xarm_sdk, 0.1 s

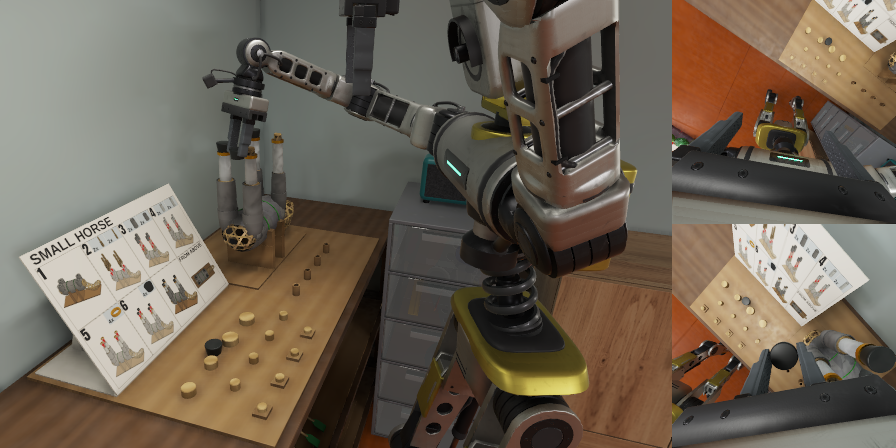R 496 -354 380, 19 16 -97, 64 -77 0, 35. L 274 56 582, 0 0 -100, 0 -100 0, 110. Base. Camera 333 674 648, -6 -92 -40, -100 5 3
right.set_servo_cartesian([495.9, -354.3, 379.7, 179.9, -14.3, 39.7])
right.set_gripper_position(269)
left.set_servo_cartesian([273.7, 55.7, 581.9, 179.9, 0.0, 0.0])
left.set_gripper_position(850)
base.move(0.0, 0.0, 0.0)

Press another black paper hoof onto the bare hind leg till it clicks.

right.set_servo_cartesian([487.7, -402.8, 393.2, 179.6, -13.9, 38.0])
right.set_gripper_position(247)
left.set_servo_cartesian([273.8, 55.8, 581.9, 179.9, 0.0, 0.0])
